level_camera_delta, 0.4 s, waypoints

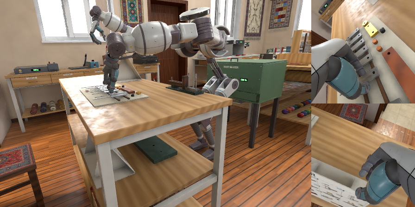R -462 -115 1610, 55 84 4, -73 50 -46, 30, tips 21 33 153, 30 83 154, 6 83 154. L -253 184 918, -14 99 -9, 53 0 -85, 7, tips 21 -38 153, 23 -77 155, 9 -54 88. Camera 1034, -1 29 96, 100 4 0

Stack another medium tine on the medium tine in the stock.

R500500500500500500499t500500500i500500500m500500500 L501494500500500500493t501486496i502515496m500500495
